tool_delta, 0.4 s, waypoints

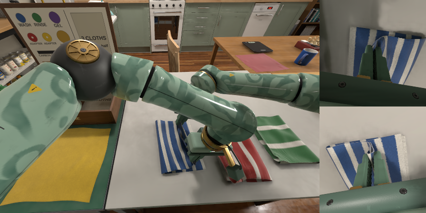R 82 424 324, -28 96 1, 96 27 9, 6. L 113 422 175, -20 98 2, -98 -19 -8, 3. Base. Head 0 46. Camera 1216, 0 72 70, 100 0 0

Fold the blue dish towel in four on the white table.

R500502499500499500501 L500498502500500500497 B500500500
